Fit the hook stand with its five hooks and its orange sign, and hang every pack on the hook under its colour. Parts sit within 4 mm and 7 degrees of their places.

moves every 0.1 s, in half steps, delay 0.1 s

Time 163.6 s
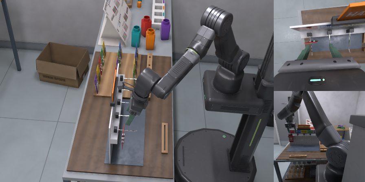C543 R505785521469595501505500600069e592689567

R508484610500500498500
R509482608
R509482608
R508484610
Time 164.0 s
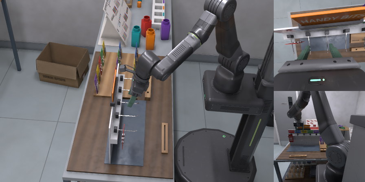C543 R507782544470595501505500600069e596681580

R508484610500502500500
R508488610
R510492610
R510500610500500498500
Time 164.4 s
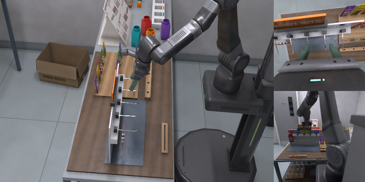C543 R509780568470595501506501600069e601676592

R510508610
R511516608
R511524606
R512532604
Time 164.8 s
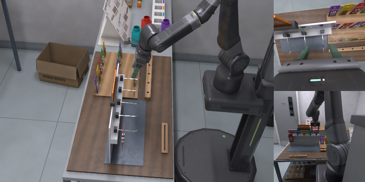C543 R511783592470596501505501600069e603674601

R512540600
R515548597
R516556593
R515562589
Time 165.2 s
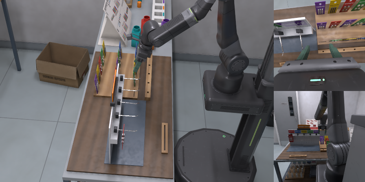C543 R514794613471596501505501600069e598675607

R512564582502502498500
R512556572
R511546557
R509532538
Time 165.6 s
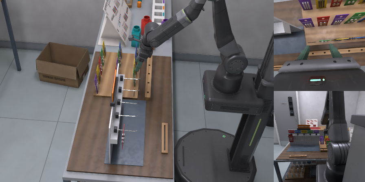C543 R516807629471596501506500600069e589679612

R505518524
R504508513
R503504507
hold
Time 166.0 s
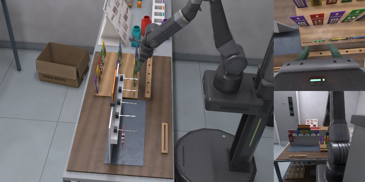C543 R516810632471596502506500600069e587680614

hold
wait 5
R503498496
hold
hold
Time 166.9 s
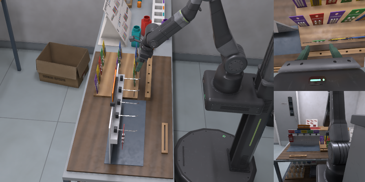C543 R517810632471596502506500600069e587680614

hold
R496518501
R490538500
R486550499500498500500
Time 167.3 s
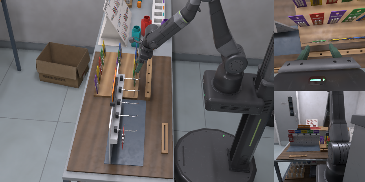C543 R515814632471596502506500600069e583682614

R486548499
R487542502
R492534500
R496518499
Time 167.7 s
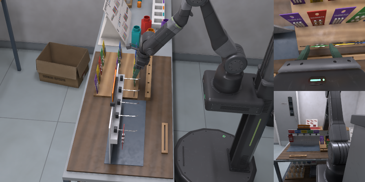C543 R512823632472596502505500600069e574688614

R500504500
hold
R502498500500500502483
hold
